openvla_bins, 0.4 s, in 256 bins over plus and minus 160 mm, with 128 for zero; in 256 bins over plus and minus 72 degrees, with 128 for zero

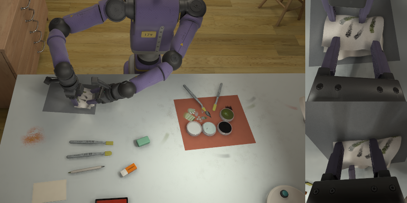R -314 -12 1107, 3 56 83, 9 -83 55, 38. L -254 -20 1109, -87 15 46, 16 -82 55, 46. Camera 958, 9 -55 -83

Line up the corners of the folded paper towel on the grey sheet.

128 128 128 128 128 128 143 140 125 121 128 129 126 195
